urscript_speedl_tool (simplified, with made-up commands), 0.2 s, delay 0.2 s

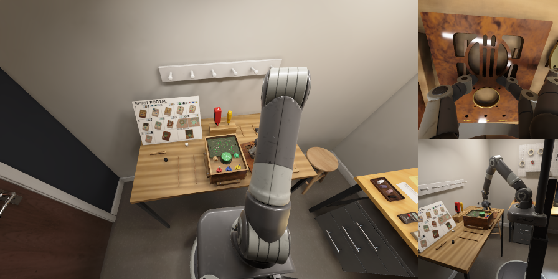R 328 798 536, 4 100 1, 97 -4 24, 38, tips 0 -35 175, 30 124 157, 0 27 178, -30 126 155. Base. Head -5 50. Camera 823, 0 77 64, 100 0 0

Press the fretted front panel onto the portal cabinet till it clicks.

speedl(in_tool([0.000, 0.001, -0.011, 0.00, 0.00, 0.00]), a=5)
rq_move(216)
set_thumb([0.000, 0.000, 0.000])
set_index([0.000, 0.000, 0.000])
set_middle([0.000, 0.000, 0.000])
set_ring([0.000, 0.000, 0.000])
set_base([0.000, 0.000, 0.00])
set_head([0.00, 0.00])
